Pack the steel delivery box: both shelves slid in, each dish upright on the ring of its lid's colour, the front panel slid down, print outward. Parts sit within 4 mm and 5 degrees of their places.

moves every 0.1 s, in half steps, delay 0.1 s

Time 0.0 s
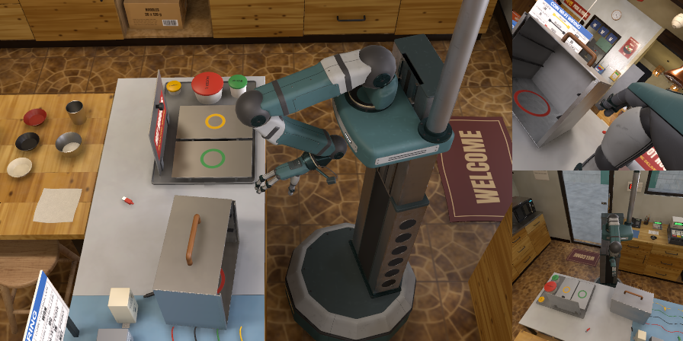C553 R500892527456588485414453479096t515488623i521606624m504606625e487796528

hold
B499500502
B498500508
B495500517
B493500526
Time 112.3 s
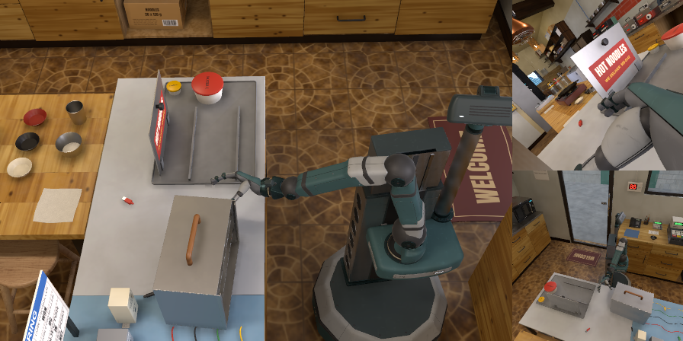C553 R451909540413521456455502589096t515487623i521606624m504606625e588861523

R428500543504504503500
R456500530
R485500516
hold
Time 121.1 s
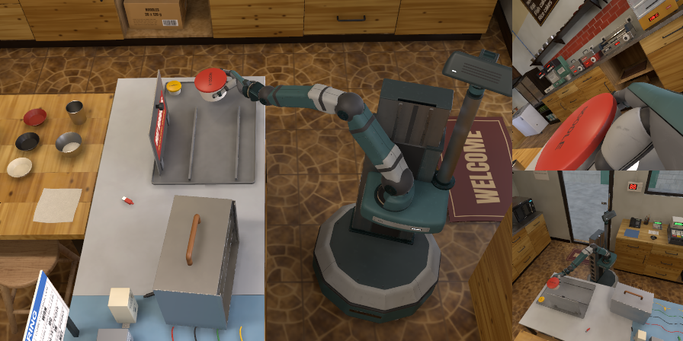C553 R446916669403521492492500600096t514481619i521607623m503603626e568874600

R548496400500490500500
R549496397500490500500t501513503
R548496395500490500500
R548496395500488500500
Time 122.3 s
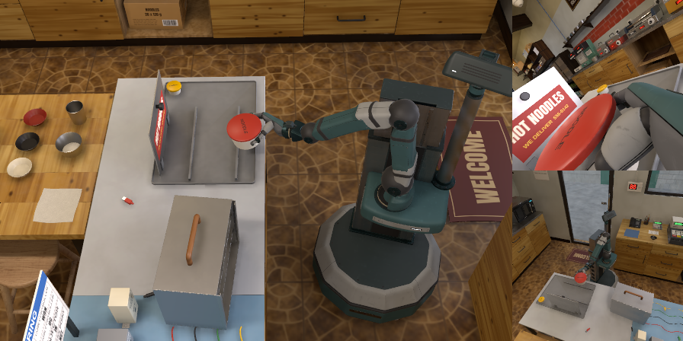C553 R479914606408521467467499594096t514481619i520607623m503602626e607857573

R549496397498480501500
R549496397499480498500
R546496405499480498500
R538496418500482500500
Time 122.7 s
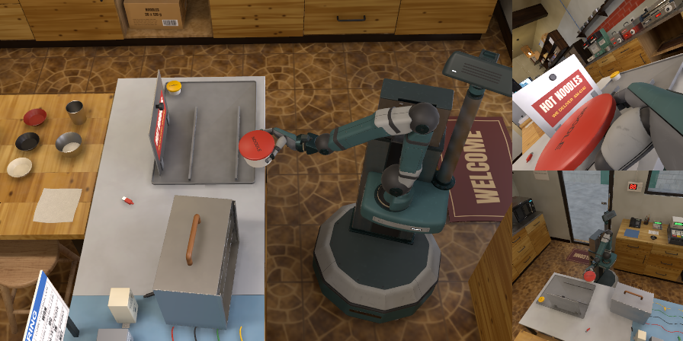C553 R489914586413521456455500589096t514481619i520607623m503602626e621858570

R523496445500488500500
R508496474
R500498491
hold
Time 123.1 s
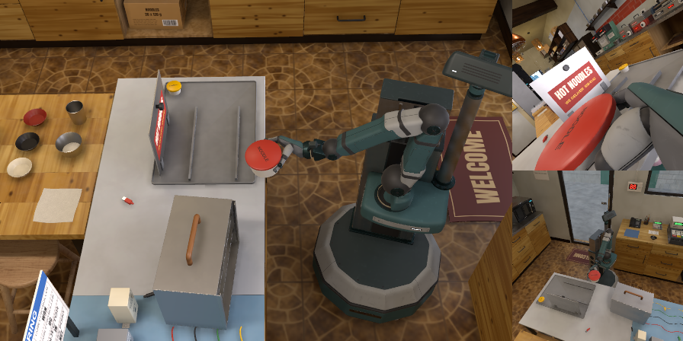C553 R493913579415521451450500587096t514481619i520607623m503602626e626858570

hold
hold
B502500502
Rt500513503i499479504m503481500 B511500512
B524501528
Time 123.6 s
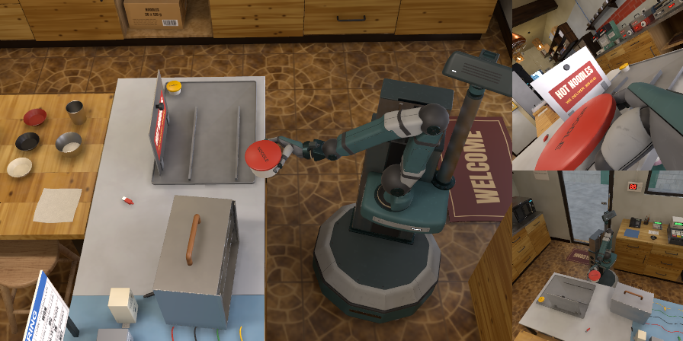C553 R492913578416521450449500586096t514481619i520607623m503602626e625858568

R499498494 B538501544
B549502555
R501498497500500500500 B557503565
B561504570
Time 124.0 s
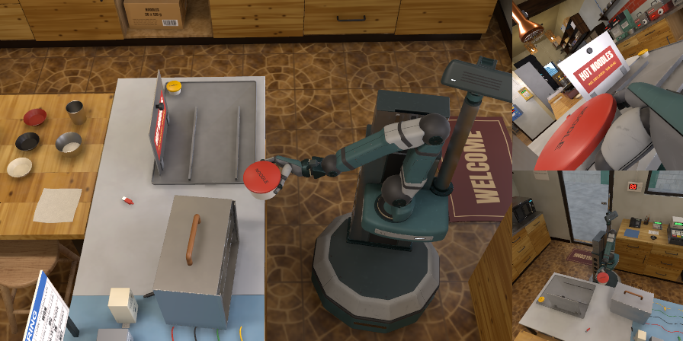C553 R491913543424521439438500578096t514481619i520606623m503602626e624858551

R502498499 B561504569
B557503564
B550503557
R501496502498500501500 B540502546
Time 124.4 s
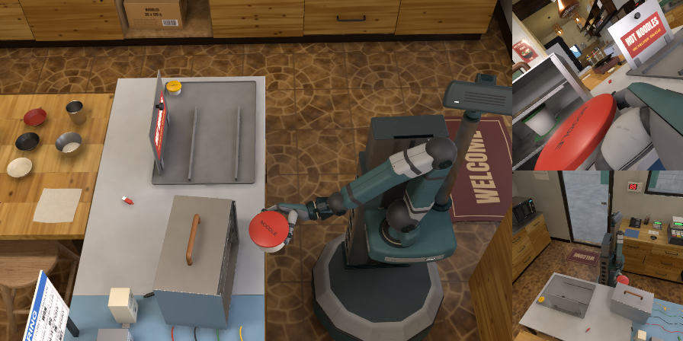C553 R498914494437521425423500564096t514481619i520606623m503602626e627858530

B528501530
R502498504 B513501513
R500498504
hold
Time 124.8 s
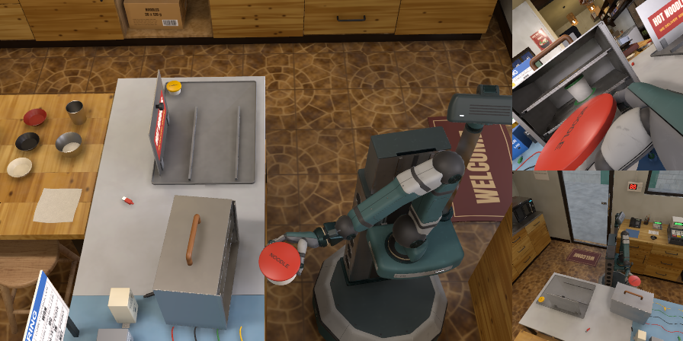C553 R503914476443521420419500558096t514481619i520606623m503602626e628858523

hold
hold
hold
R476514505496502502500 B500500500
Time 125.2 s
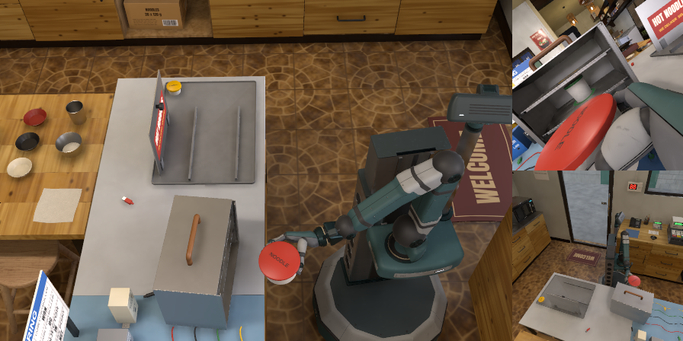C553 R503913476443521420419500558096t514481619i520606623m503602626e628858523

R451532508495506503500
R429552509493508503500
R424558512490508507500
R424554512490508507500
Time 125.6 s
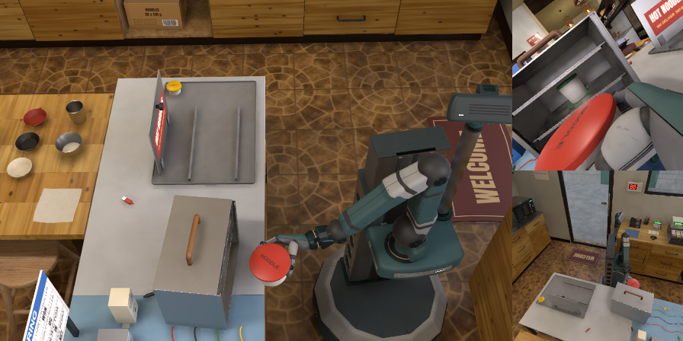C553 R492921478439516422421501561096t514481619i520606623m503602626e606857517

R425538509494506505500
R429518505497504504500
R433506503
R436498501500504500500
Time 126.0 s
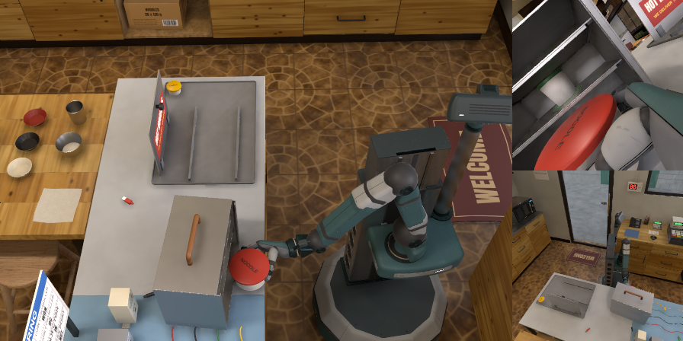C553 R476929478436511424423500564096t514481619i520606623m503602626e588861513

R436496501
R436498501
R436498500498502501500
R436498500498502501500
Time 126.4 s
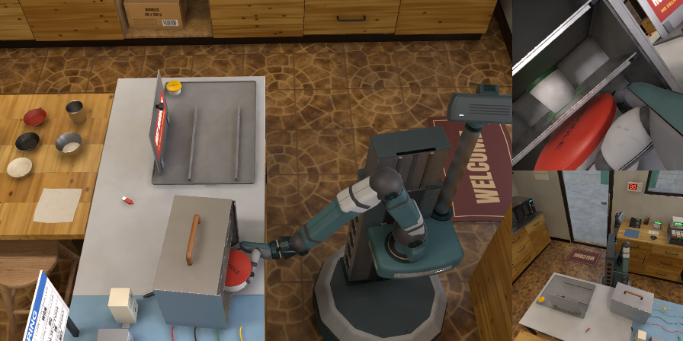C553 R462929478435511425424500566096t514481619i520606623m503602626e578865511

R437496499
R440496500500502500500
R445496500
R452498501i499479504m501481500
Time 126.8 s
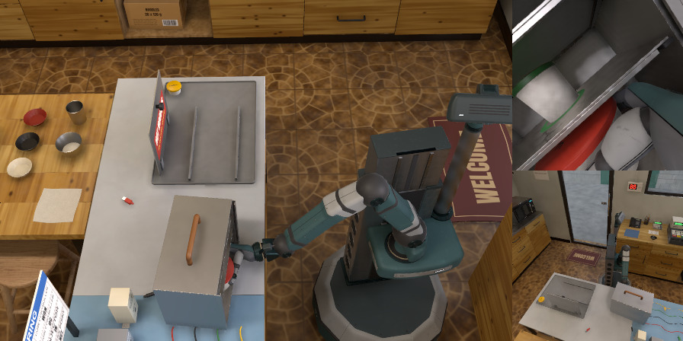C553 R448929477434511426425501566096t514481619i520606623m503602626e569870510

R463498502
R479502503
R493504503
R499504503500500500500
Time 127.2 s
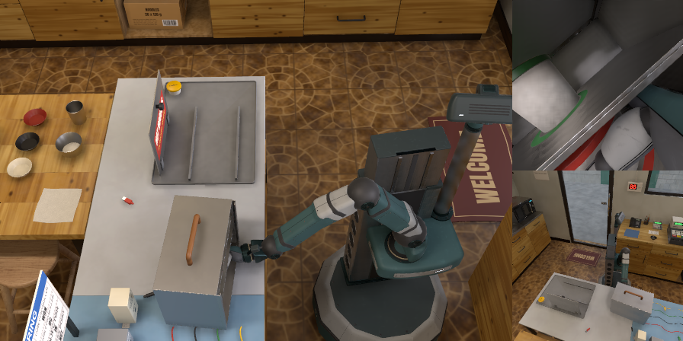C553 R442930477434511426426500567096t514481619i520606623m503602626e566873510

hold
hold
R500498500500500500500
hold
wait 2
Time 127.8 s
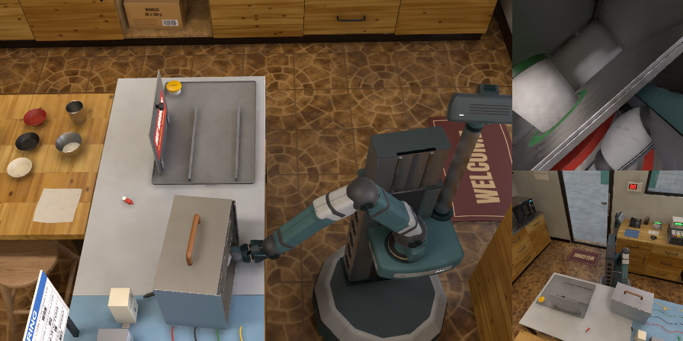C553 R441930477433511426426499567096t515480619i520606623m503602626e565873510

R500498500500500500500
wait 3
Rm501482500
R500500500t500507503i500490503m501491501
Rt500499500i500501500m500501500
Rt500498499i500502499m500502500
Rt501497498i500504498m500504499
Rt505492494i500511492m500513492
Rt500492493i500512491m501516490
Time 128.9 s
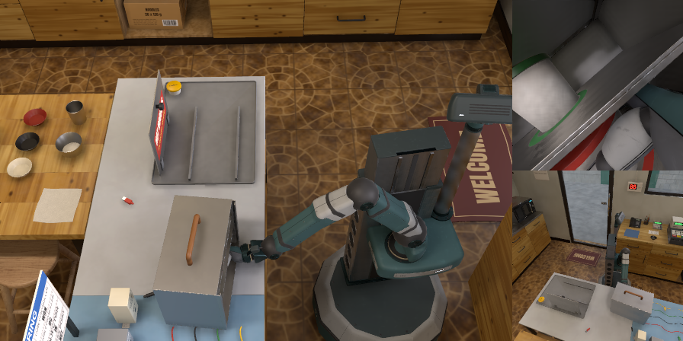C553 R441930477433511426426499567096t516474616i521612620m503608624e565873510

Rt496494494i500508494
Rt498500499i500503499
Rt499502501m500502499
hold
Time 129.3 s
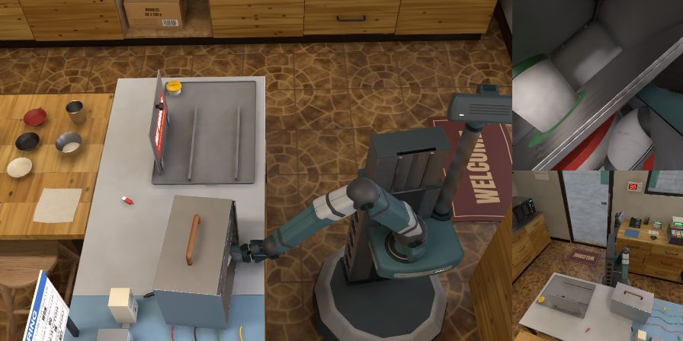C553 R441930477433511426426499567096t515469611i521620615m504621616e565873510

Rt501502501
hold
R506500504
R514500511499502498500
R524500517t500501501
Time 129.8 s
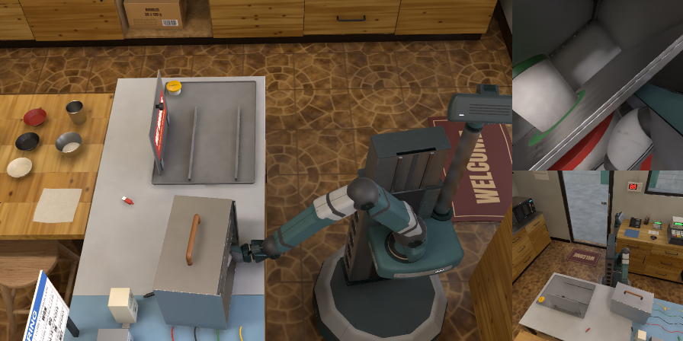C553 R443930478433511426426500567096t515471612i521620615m504621616e567872510

R534500521500502500500t500502502
R541500520500502500500
R547498515
R553498508
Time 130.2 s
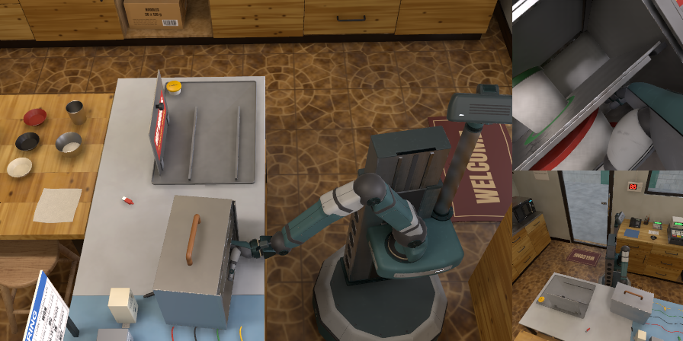C553 R451930483432511428427500568096t515473614i521620615m504621616e572868512

R560500500500498500500
R568496490500496500500
R575490480500494500500
R584482476500492500500
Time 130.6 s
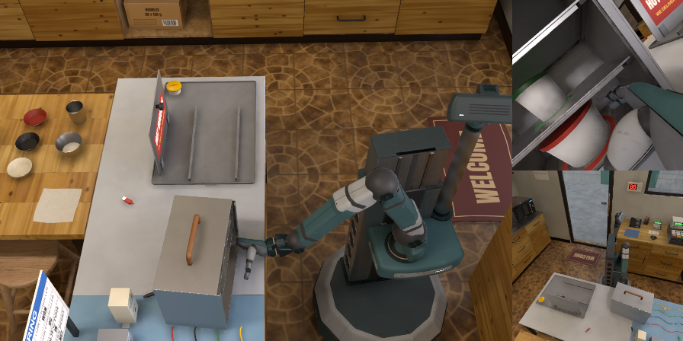C553 R466929481434511426426500567096t515473614i521620615m504621616e582863513

R593478476500492500500
R593478478500492500500
R583480483500492500500
R557488489
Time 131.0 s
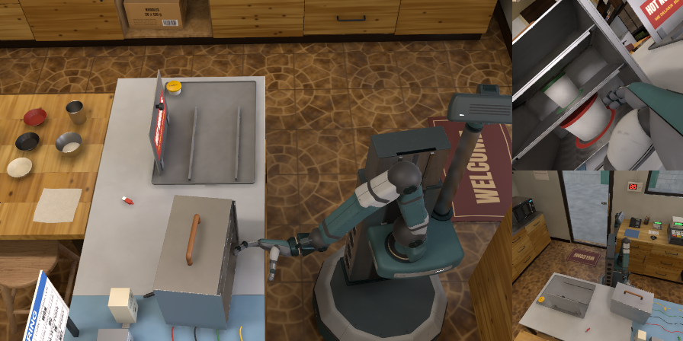C553 R485925478438511423422500563096t515473614i521620615m504621616e599858515

R525494492
R504500494
hold
hold
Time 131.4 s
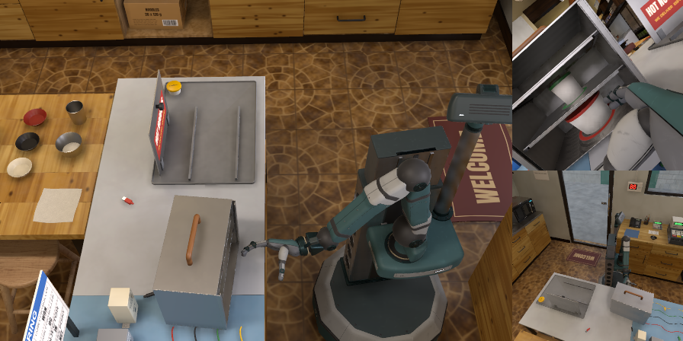C553 R488924477439511422421500562096t515473614i521620615m504621616e602858516

hold
R507494528502506499500t500504502i501492505m500493505
R514486558504512498500t500512507i501487508m500488508
R514480582503518496500i500487508m500488508
R508482596505522496500t500509505i500488506m500488505
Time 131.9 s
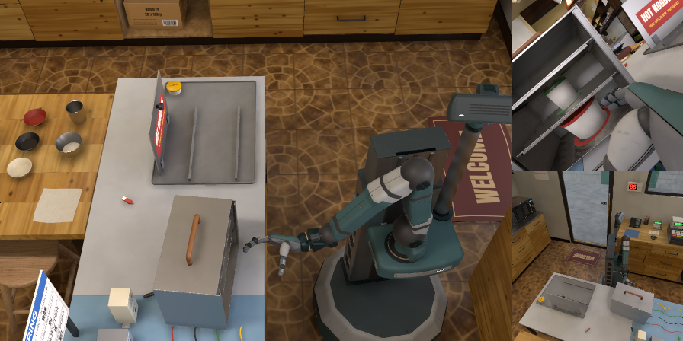C553 R490922485434513426425500566096t515480619i521611621m504613622e609857518

R499484605507524497500i500487503m500487502
R490482604507524497500t500505502i500489501m500488500
R476484602505524496500t500510503i500495500m500489500
R464486601505522496500i500497499m500495500
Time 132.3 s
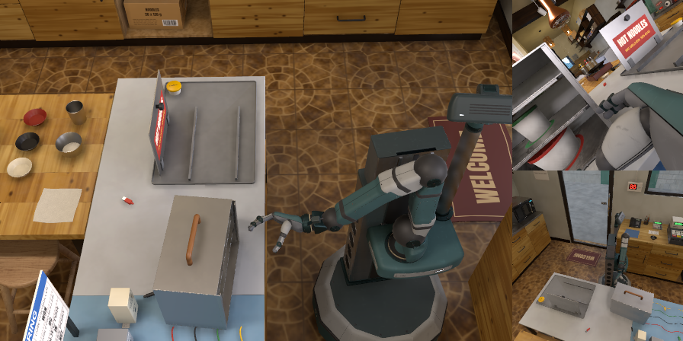C553 R489919506424517438437499577094t515488623i521595626m504597625e615857519

R451488597505520496500t500508501i500497500m500497500
R438490589505518496500t500506500
R425494580505514496500t500505500
R416496571503512496500t500502500i500498500m500499500
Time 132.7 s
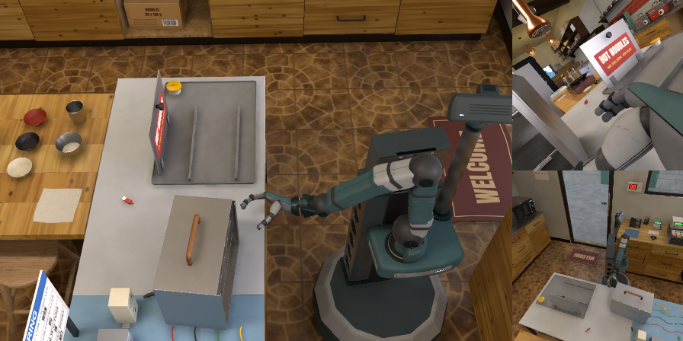C553 R477916525417522449448498585080t515498624i521593625m504593625e605857520

R408496559503508496500t500507501i500495500m500497500
R404498550503506496500t500502500i500501500m500499500
R399500544i500502500
R396500538502504499500m500501500
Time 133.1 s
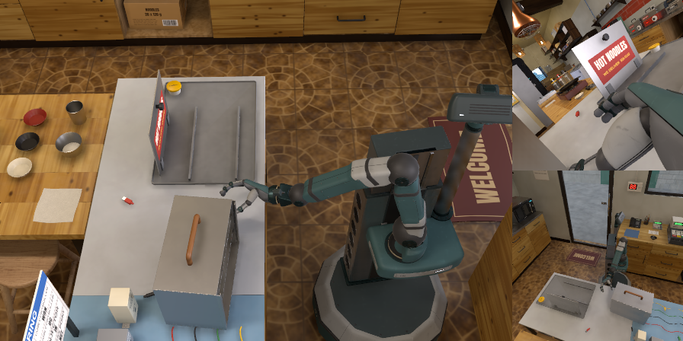C553 R457916536415525454452498588074t515503625i521591625m504591625e588861523

R396500534503502501500
R398500533
R397500536502502504500
R400498536502502504500
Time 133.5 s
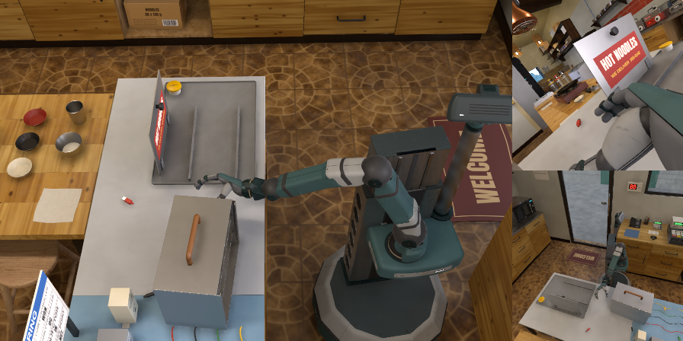C553 R435916542414526456453497588076t515501624i521592625m504592625e570870527

R413498535502502504500
R429498532500502504500
R458500520
R485502510
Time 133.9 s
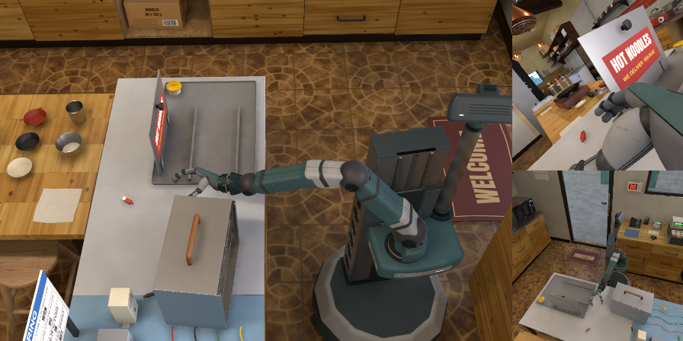C553 R418915549413524457455496589076t515501624i521592625m504592625e558878530

hold
hold
hold
hold
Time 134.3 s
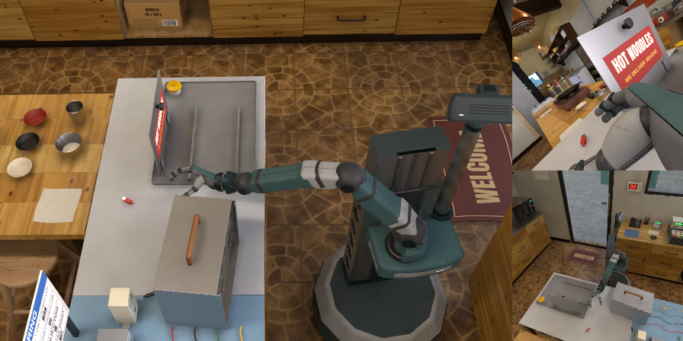C553 R417915549413524457455495589076t515501624i521592625m504592625e558879530

B498500499
B490500496
R500500500500500500500 B480500493
B469500489
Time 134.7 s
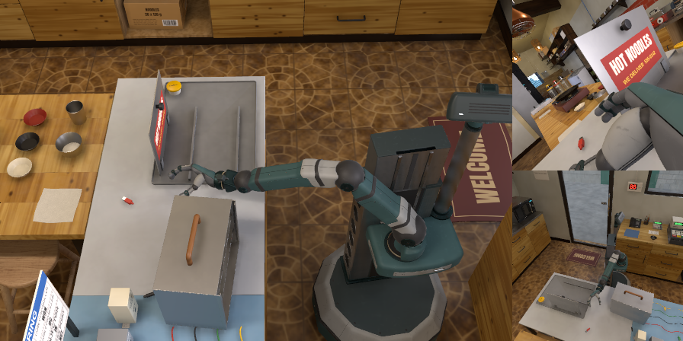C553 R417915556412524458456495590076t515501624i521592625m504592625e557879535

B460501485
B451501481
B444501480
R501500502 B438501478
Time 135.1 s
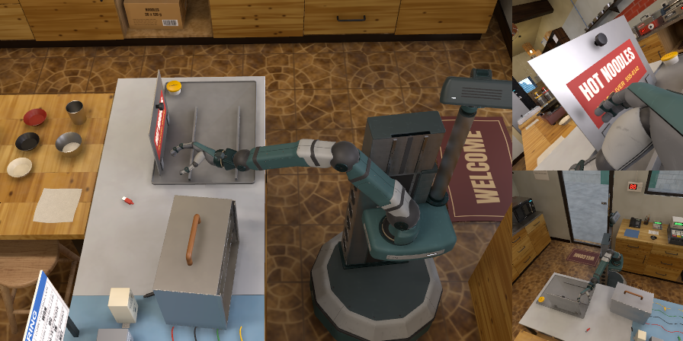C553 R415916586410524463461495592076t515501624i521592625m504592625e555879558

B434501475
B432502475
B432502474
B433502476
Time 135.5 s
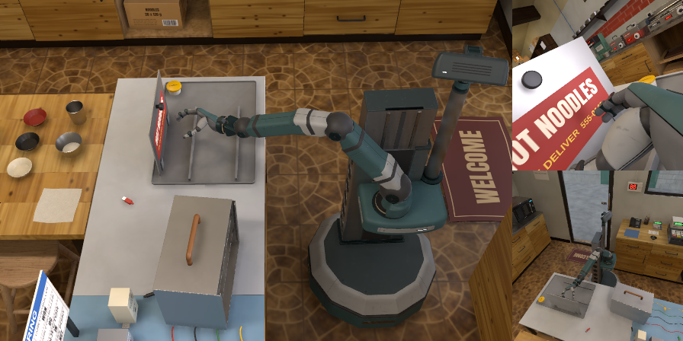C553 R417916630408524470468495595076t515501624i521592625m504592625e554879591

B436501477
B441501479
B448501480
B456501483
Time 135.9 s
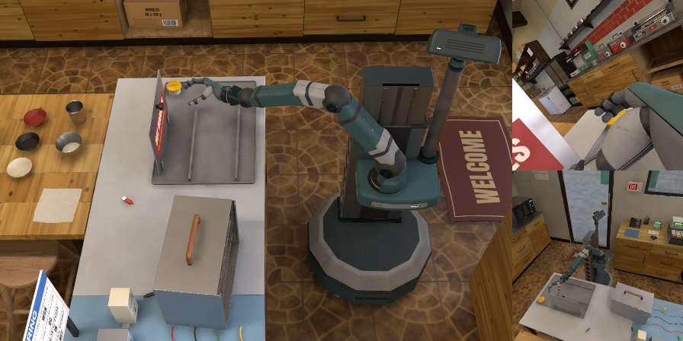C553 R421916668406524476474495596076t515501624i521592625m504592625e555879620

R499498498 B465501487
B475500492
B485500496
R501500497
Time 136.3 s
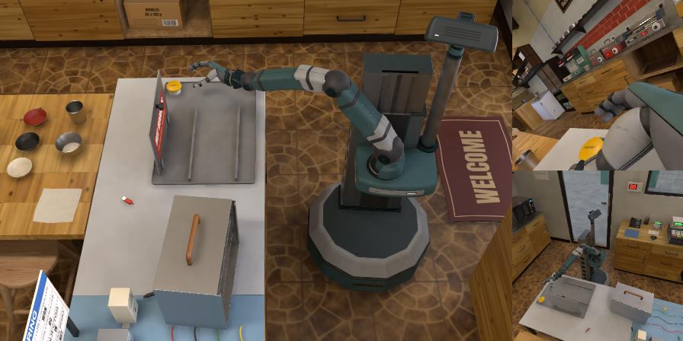C553 R423915684405524478477495597076t515501624i521592625m504592625e556879633

hold
hold
hold
hold
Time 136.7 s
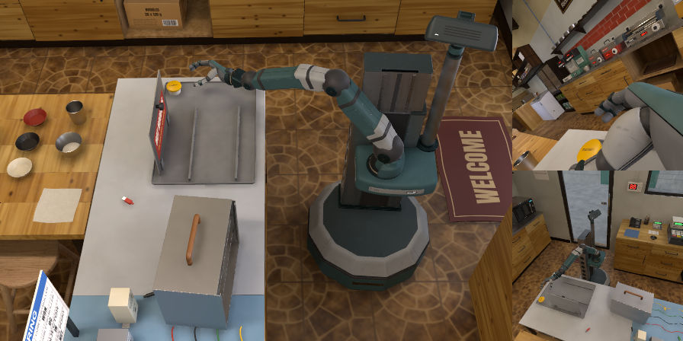C553 R423915684405524479477495597076t515501624i521592625m504592625e556879633

hold
R485514492498498501500
R469532486
R461550505
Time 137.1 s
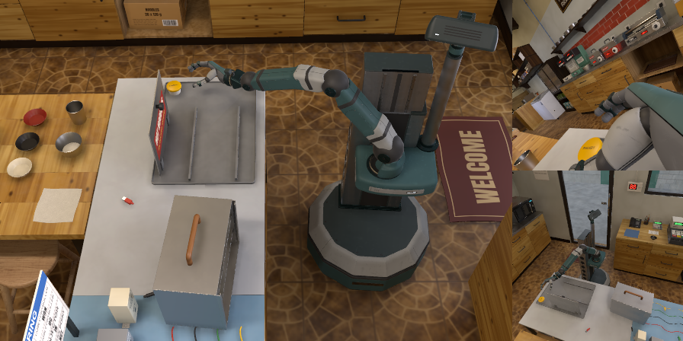C553 R420919683405523477476496597076t515501624i521592625m504592625e553881633

R464558531
R466558545502504499500
R465552543
R458540524
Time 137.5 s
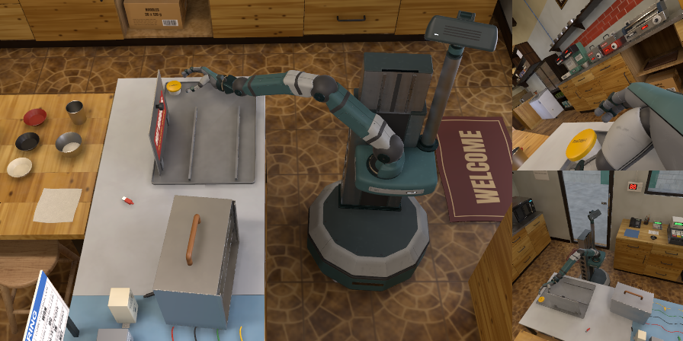C553 R412931690405524479477495597076t515501624i521592625m504592625e544893639

R452530501501498502500
R454518491501496502500
R463510493
R481502498
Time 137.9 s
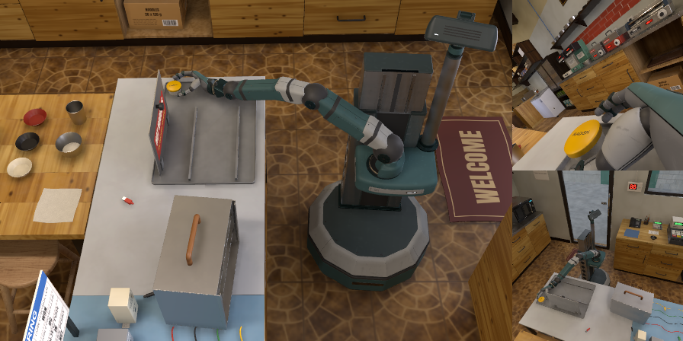C553 R402935690406524477475495597076t515501624i521592625m504592625e537904640

R496500500500500500500
R500500500
hold
Rt500505500i500495500m500495500
hold
Rt500505500i500495500m500495500
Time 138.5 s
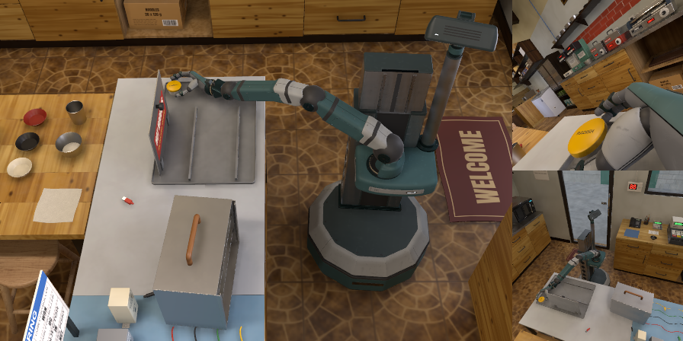C553 R401935690406524477475495597071t515504624i521590625m504590625e537905640

Rt500505500i500495500m500495500
Rt500505500i500495500m500495500
Rt500504500i500495500m500495500
Rt500504500i500495500m500495500
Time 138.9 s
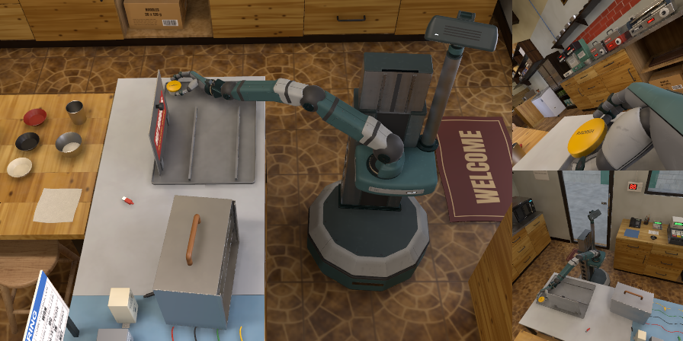C553 R401935689406524477475495597059t515509624i521583625m504584625e537905640

Rt500504500i500495500m500495500
Rt500499500i501500500m500495500
Ri500501500m500495500
Rm500495500
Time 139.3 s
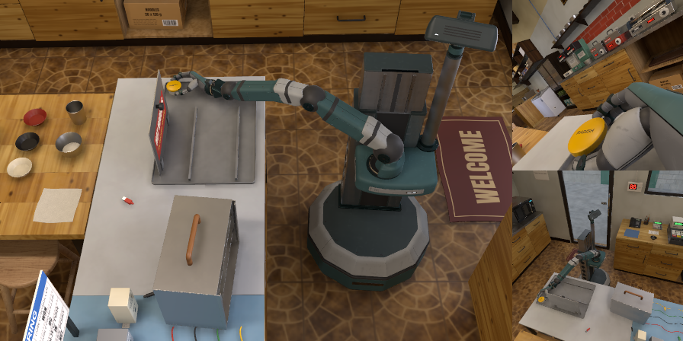C553 R401935689406524477475495597055t515510624i521582625m504578625e537905640

Rm500495500
Rt500503500i500499500m499500500
Rt500508500i500496500
Rt500512499i500493499m500499499
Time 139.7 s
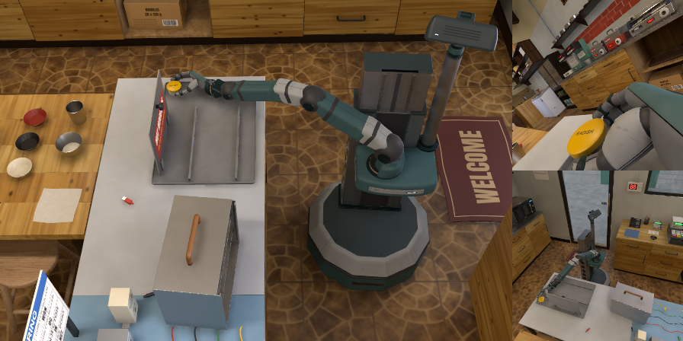C553 R401935689406524477475495597054t515509624i521582625m504575625e537905640

Rm501497499
Rt501510499i500491499m501495499
Rt501510499
hold
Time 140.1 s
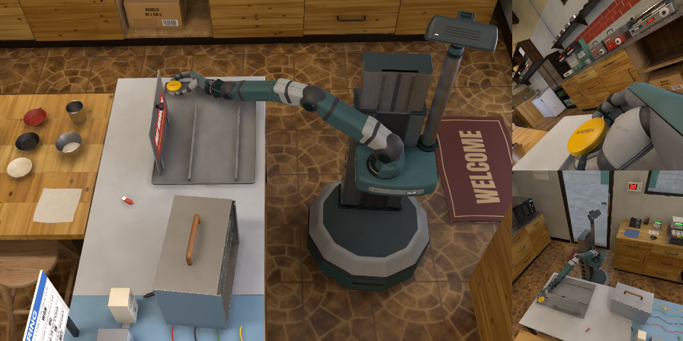C553 R401935689406524477475495597049t515513624i521579625m504574625e537905640

Rt502511499
hold
R500496500
R500480500
R504460498
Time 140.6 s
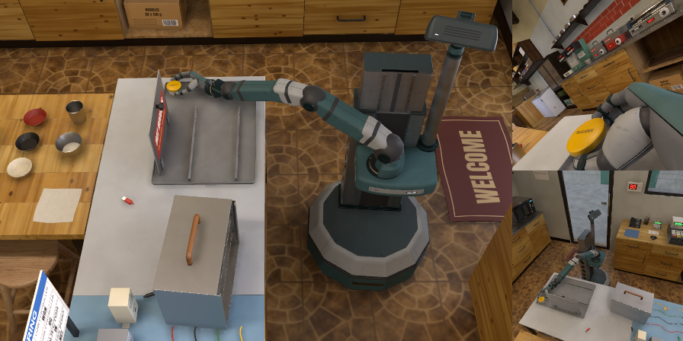C553 R401935690406524477475495597049t515513624i521579625m504574625e537905640

R509448496
R520444491
R538446473499498498500
R556448451
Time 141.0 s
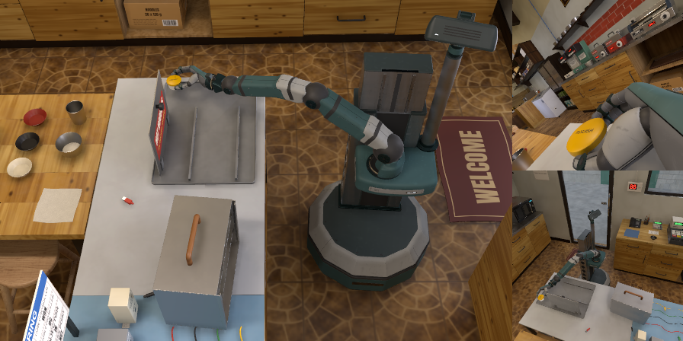C553 R404924688406524477475495597049t515513624i521579625m504574625e542895637

R568460434500496500500
R571474426500494500500
R573480421500494500500
R573480421500494500500
